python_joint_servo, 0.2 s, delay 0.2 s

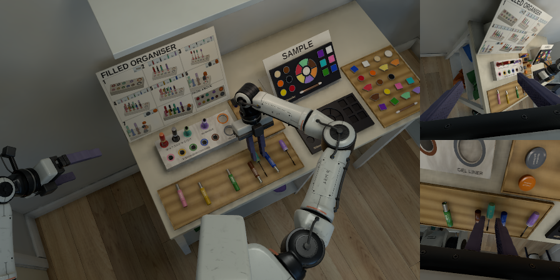R joints 89 66 -104 84 -75 100 -150, 359 -420 49, -46 11 -88, -22 -98 -1, 24. L joints 93 29 -75 62 116 -78 24, 607 65 262, 9 -67 -74, -21 -74 64, 128. Torso joints 331. Base. Camera 105 -12 1284, 30 -23 -92, -62 -78 -1
right.servo_j([1.561, 1.154, -1.806, 1.465, -1.302, 1.749, -2.623])
right.gripper.move(0.024)
left.servo_j([1.618, 0.509, -1.304, 1.086, 2.023, -1.353, 0.410])
left.gripper.move(0.128)
torso.move(0.331)
base.move(0.000, 0.000, 0.000)

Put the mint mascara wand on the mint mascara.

right.servo_j([1.558, 1.152, -1.807, 1.467, -1.304, 1.744, -2.617])
